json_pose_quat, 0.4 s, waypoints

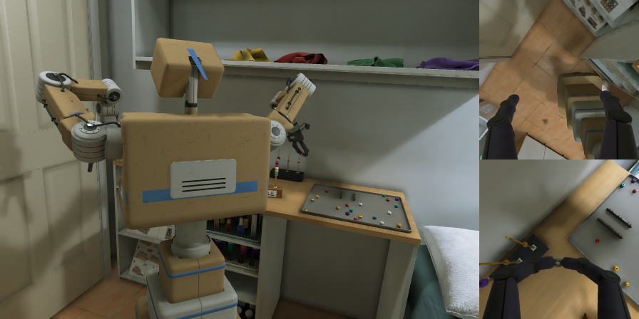R 357 -667 153, -2 -48 -88, -100 4 0, 9, tips 0 -14 130, 0 11 130. L 409 216 137, 0 0 -100, 0 -100 0, 126, tips 0 75 146, 0 -74 147. Base. Camera -936 276 521, 88 -41 -25, -41 -91 5
{"right": {"position": [0.357, -0.667, 0.153], "rotation": [0.179, 0.669, -0.700, 0.173], "gripper": 0.009, "thumb": [0.000, -0.014, 0.130], "index": [0.000, 0.011, 0.130]}, "left": {"position": [0.409, 0.216, 0.137], "rotation": [0.000, -1.000, 0.000, 0.001], "gripper": 0.126, "thumb": [0.000, 0.075, 0.146], "index": [0.000, -0.074, 0.147]}, "base": [0.000, 0.000, 0.000]}

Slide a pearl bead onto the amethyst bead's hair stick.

{"right": {"position": [0.462, -0.629, 0.183], "rotation": [0.129, 0.824, -0.509, 0.215], "gripper": 0.000, "thumb": [0.000, -0.009, 0.127], "index": [0.000, 0.003, 0.126]}, "left": {"rotation": [0.000, -1.000, 0.000, 0.000]}}
